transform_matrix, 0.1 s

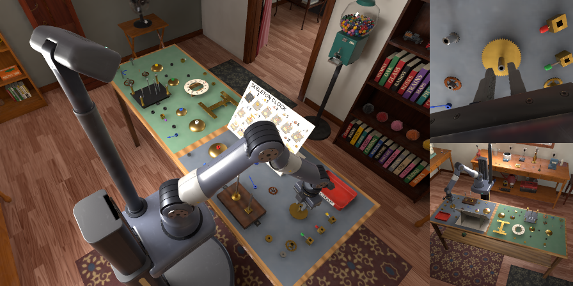R 511 -230 76, 0 0 -100, -18 -98 0, 23. Base. Camera -86 -423 1099, 38 52 -77, 80 -60 -1
matrix: 0.983 -0.183 -0.005 0.511 -0.183 -0.983 0.001 -0.230 -0.005 0.000 -1.000 0.076; gripper: 0.023
base: 0.000 0.000 0.000

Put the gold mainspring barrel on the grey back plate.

matrix: 0.983 -0.183 -0.005 0.512 -0.183 -0.983 0.001 -0.231 -0.005 0.000 -1.000 0.063
